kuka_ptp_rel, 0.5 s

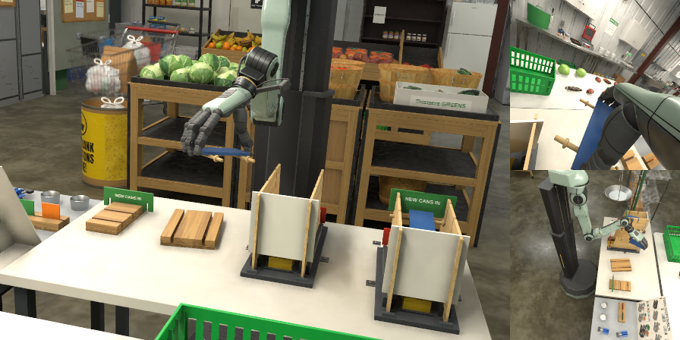R joints -21 4 122 -22 -84 37, 589 131 266, 22 10 -97, 93 -34 17, 115, tips 20 -27 140, 27 138 142, 6 137 143, -16 138 138. Torso joints 780. Base. Camera 1723 783 624, -86 -43 -29, -46 88 7

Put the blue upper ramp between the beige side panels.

PTP_REL {A1 -7.91, A2 -1.62, A3 4.31, A4 8.42, A5 -6.97, A6 -9.58}
SET_thumb({thumb_x -0.5, thumb_y -5.5, thumb_z -1.3})
SET_index({index_x -0.2, index_y 2.7, index_z -0.9})
SET_middle({middle_x -0.6, middle_y 1.2, middle_z -1.0})
SET_ring({ring_x -1.4, ring_y 0.6, ring_z -0.2})
